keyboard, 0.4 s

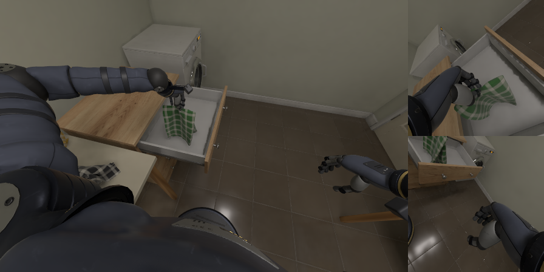R 390 419 132, 0 100 0, -22 0 98, 40, tips 14 19 124, 21 74 125, 4 75 125, -12 75 122, -28 77 109. L -118 464 488, -2 100 -8, -25 -9 -96, 0, tips 17 -46 121, 23 -61 126, 4 -60 125, -13 -55 122, -28 -56 110. Base. Head 18 55. Camera 1371, 0 82 57, 100 0 0

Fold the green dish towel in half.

R> x1 L> d1 f12 w13 k1
